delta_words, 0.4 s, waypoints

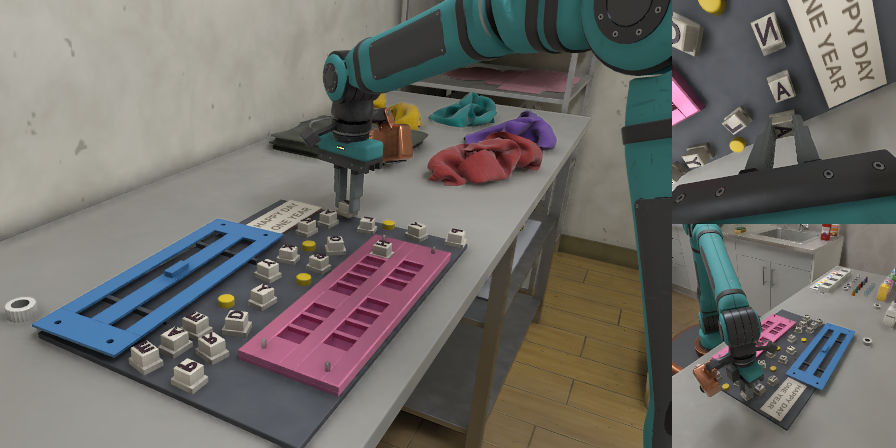R 35 396 1007, 0 100 0, -74 0 67, 22. Camera 437, 1 40 92, 100 -4 0

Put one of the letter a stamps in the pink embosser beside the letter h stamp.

R right 9 up 36 near 52 tipaway 0 close 22
